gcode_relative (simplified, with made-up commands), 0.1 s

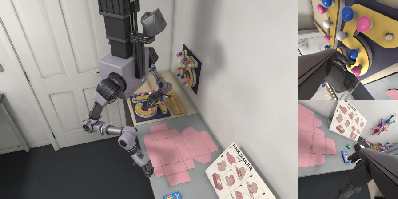R 295 -303 964, 1 -11 -99, 100 8 0, 96, tips 15 -12 123, 26 105 124, 5 106 125, -16 106 122, -40 102 103. L 15 269 904, -10 -83 -55, 79 -40 46, 40, tips 15 -20 124, 23 -75 125, 5 -74 125, -11 -40 66, -27 -38 60. Base. Camera 709 -900 2082, -40 66 -63, 86 51 -2

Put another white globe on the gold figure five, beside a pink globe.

T2 G91 G1 X-0.8 Y1.8 Z3.1 A-1.8 B-1.8 C-3.2 S39.6
